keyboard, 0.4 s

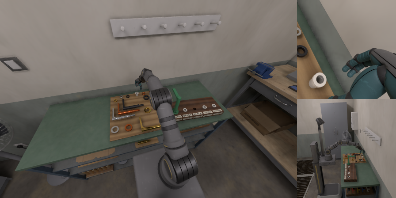R -84 571 666, 1 100 0, -58 1 81, 49, tips 13 9 104, 18 70 105, 4 70 105. Base. Camera 688, 0 73 68, 100 0 0

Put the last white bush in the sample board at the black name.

> a12 f25 w2 q1
